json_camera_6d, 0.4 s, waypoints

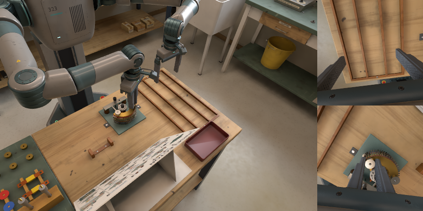R -118 -9 967, -8 65 75, -36 69 -63, 23. L 40 -157 1078, -8 65 76, -74 46 -48, 128. Base. Camera 821, 9 -65 -76
{"right": {"position": [-0.118, -0.009, 0.967], "rotation": [0.931, 0.321, -0.173, -0.355, 0.688, -0.633], "gripper": 0.023}, "left": {"position": [0.040, -0.157, 1.078], "rotation": [0.662, 0.603, -0.444, -0.744, 0.463, -0.482], "gripper": 0.128}, "base": [0.000, 0.000, 0.000]}

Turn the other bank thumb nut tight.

{"right": {"position": [-0.119, -0.009, 0.968], "rotation": [0.159, 0.757, -0.634, -0.983, 0.064, -0.170], "gripper": 0.016}, "left": {"position": [0.040, -0.157, 1.077], "rotation": [0.663, 0.603, -0.445, -0.744, 0.463, -0.482], "gripper": 0.128}, "base": [0.000, 0.000, 0.000]}
